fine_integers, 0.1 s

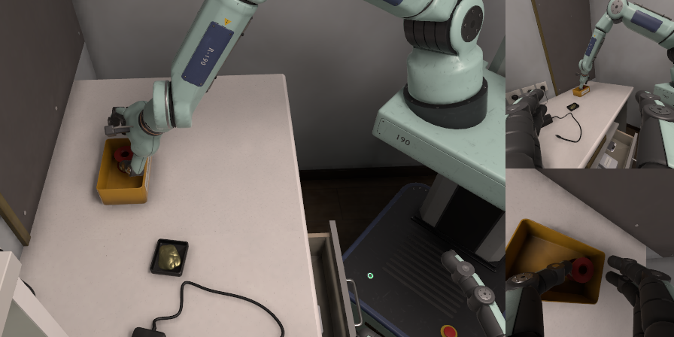R 586 -654 72, 13 -62 -77, -49 -72 50, 60, tips 0 -42 177, 15 40 178, -15 40 178. L 589 35 284, -12 -99 -7, -99 13 -4, 152, tips 0 92 177, 15 -91 178, -15 -91 178. Camera 924 49 883, -47 -42 -78, -67 74 0
58616,-65435,7186,24230,-5876,3774,5960,0,-4203,17661,1517,4011,17804,-1517,4003,17783,58909,3461,28400,11434,-13467,11134,15230,0,9206,17655,1517,-9065,17799,-1517,-9065,17799

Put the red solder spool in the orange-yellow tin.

58744,-65368,7873,24222,-5926,4269,6001,0,-4243,17661,1517,3964,17808,-1517,4022,17785,58898,3465,28415,11435,-13468,11135,15230,0,9206,17655,1517,-9065,17799,-1517,-9065,17799
